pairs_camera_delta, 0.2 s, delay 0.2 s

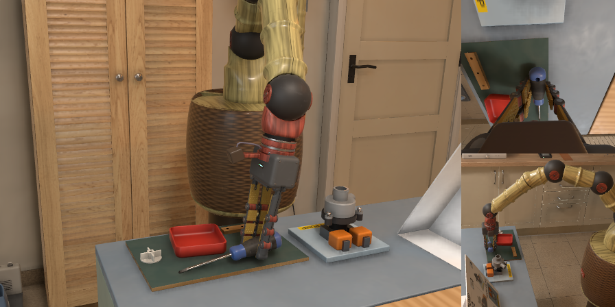R 51 168 944, -18 96 19, 39 25 -89, 31. Base. Camera 445, 2 -97 -26

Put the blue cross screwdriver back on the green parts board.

position x=+1 y=+8 z=+3 rotation rx=-0.1 ry=+0.1 rz=-0.3 grip=-4 | base forward=+0 left=+0 turn_left=+0.0
